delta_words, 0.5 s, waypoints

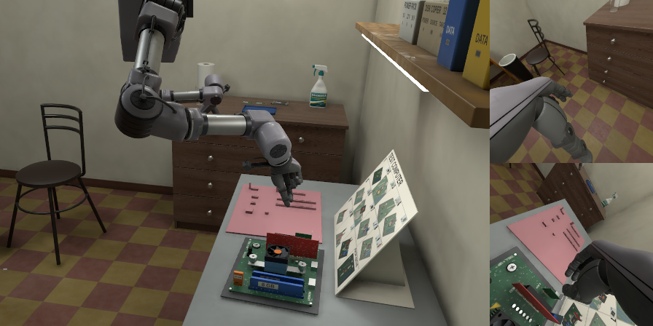R 140 541 1062, 30 95 -12, 12 9 99, 13, tips 15 33 124, 22 61 125, 5 61 125, -11 40 66, -27 37 59. L -108 574 1808, 38 92 7, 76 -27 -58, 96, tips 15 12 123, 26 -105 124, 5 -106 125, -16 -106 122, -40 -102 103. Base. Camera 713, 2 38 93, 100 -4 0

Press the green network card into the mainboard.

done
